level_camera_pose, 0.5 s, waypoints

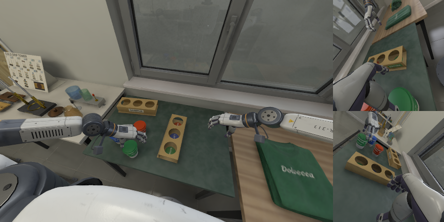R 271 501 315, -12 99 7, -85 -14 52, 73, tips 15 3 125, 21 91 126, 4 91 125, -13 91 122, -27 93 108. L -172 542 269, 4 100 2, -97 5 -26, 96, tips 15 12 123, 24 -106 124, 6 -107 125, -10 -40 66, -21 -39 60. Base. Camera 1396, 0 74 67, 100 0 0
R568625329488599507415486552073t500500500i500500500m500500500r500500500l500500500 L457636317504600502403505474096t500500500i500500500m500500500r500500500l500500500 B500500500

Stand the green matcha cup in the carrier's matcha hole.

R568625329488599507415486552072r500500499 L449639318500600500402500482096
